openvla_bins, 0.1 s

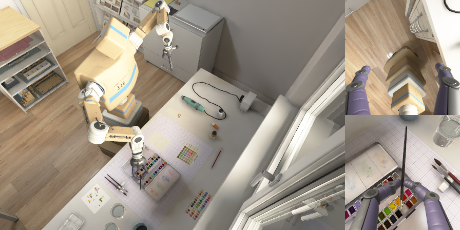R -192 377 1351, 7 93 37, -99 10 -9, 2, tips 0 -9 146, 0 9 146. L -39 -406 1737, -3 55 84, 45 75 -48, 126, tips 0 75 146, 0 -74 147. Base. Camera 1406, 2 -55 -84

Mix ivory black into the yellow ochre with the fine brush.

128 127 129 128 128 128 0 128 128 128 128 128 128 128 128 128 128 128 128 255 128 128 128 128 128 128 128 128 128
